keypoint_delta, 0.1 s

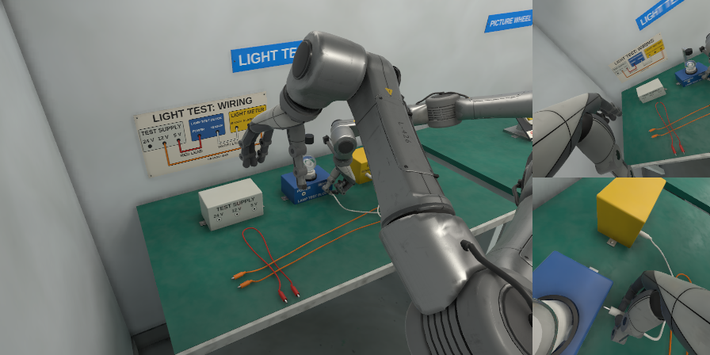R 207 740 1088, -54 84 -9, 79 53 31, 0, tips 18 40 122, 20 61 123, 7 49 68, -11 47 60. L 12 324 562, 0 100 0, 68 0 -73, 104, tips 9 10 133, 25 -112 135, 7 -113 135, -11 -113 131. Base. Camera 777, -2 52 85, 100 4 0

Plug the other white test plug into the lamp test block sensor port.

Rt502511496i501490494m500500500r500500500 L500500500500500500500500500 B500500500
